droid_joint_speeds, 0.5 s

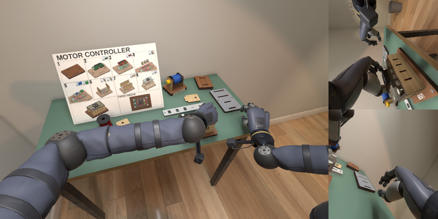R joints 43 84 -90 122 -41 -74 126, 486 -449 72, 70 -30 -64, 59 -26 77, 13, tips 15 33 124, 23 61 125, 6 61 125, -10 40 66, -22 39 59. L joints 68 -8 -90 88 13 -59 4, 507 -251 92, 79 2 -61, -3 100 -1, 22, tips 15 -21 124, 15 -70 125, 6 -45 62, -10 -43 56, -22 -42 51. Torso joints 645. Base. Head -14 46. Camera 129 -19 558, 68 -16 -71, -23 -97 0

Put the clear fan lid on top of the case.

[0.00, 0.00, 0.00, 0.00, 0.00, 0.00, 0.00, 0.87, 0.000, 0.000, 0.000, 0.000, 0.000, 0.000, 0.000, 0.000, 0.000, 0.000, 0.000, 0.000, 0.000, 0.000, 0.000, -0.03, 0.00, -0.02, -0.02, -0.04, 0.03, 0.01, 0.94, 0.000, 0.000, 0.000, 0.000, 0.000, 0.000, 0.000, 0.000, 0.000, 0.000, 0.000, 0.000, 0.000, 0.000, 0.000, 0.000, 0.000, 0.000, 0.000, 0.00, 0.00]
